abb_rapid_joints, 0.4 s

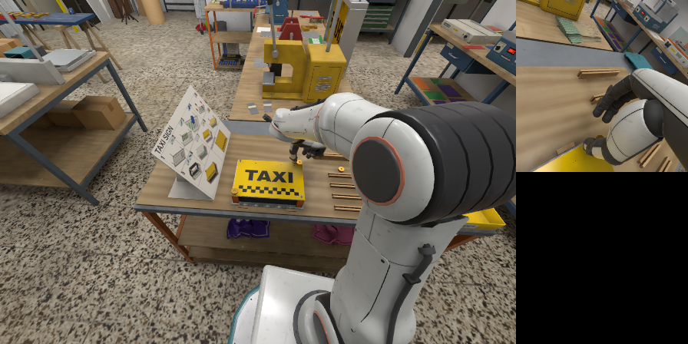R joints -23 13 115 -68 54 89, 619 105 103, 7 -2 -100, 73 -68 6, 42, tips 26 31 178, 34 94 178, 9 95 178, -14 57 94, -30 55 85. Torso joints 507. Base. Head 11 51. Camera 16 173 708, 62 12 -78, 20 -98 0
MoveAbsJ [-23.2,12.7,114.8,-68.1,53.8,89.2], vmax, fine, tool0;
g_MoveTo 42.0;
Set_thumb [26.3,31.0,177.6];
Set_index [34.0,94.2,178.4];
Set_middle [8.9,94.5,177.9];
Set_ring [-13.8,57.1,94.1];
Set_little [-30.0,55.1,85.0];
Set_torso [507.3];
Set_base [0.0,0.0,0.0];
Set_head [11.5,50.8];

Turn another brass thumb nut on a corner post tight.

MoveAbsJ [-20.6,12.4,115.1,-68.1,51.7,88.4], vmax, fine, tool0;
g_MoveTo 31.3;
Set_thumb [22.8,42.2,176.2];
Set_index [34.0,94.2,178.3];
Set_middle [8.9,94.4,177.8];
Set_ring [-13.9,57.3,93.3];
Set_little [-29.6,55.0,85.1];
Set_base [0.1,0.0,0.0];
